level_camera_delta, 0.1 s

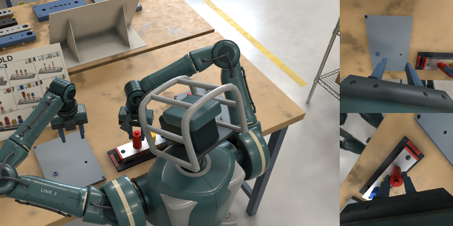R -82 1045 902, 0 100 0, -99 0 11, 32. L -289 993 849, 0 100 1, 95 0 30, 50. Base. Camera 1138, 2 72 70, 100 -3 0

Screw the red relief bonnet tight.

R501500501500545500468 L500500500 B500500500
